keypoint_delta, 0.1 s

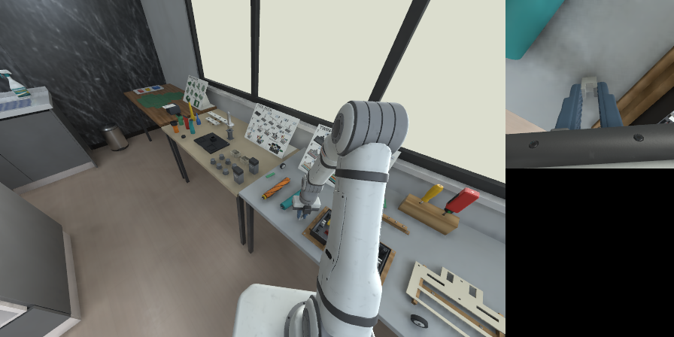R 233 700 454, 0 100 0, 100 0 -6, 17. Base. Camera 735, 0 66 75, 100 0 0

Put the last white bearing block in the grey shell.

R508489493504500498489501503 B500500500
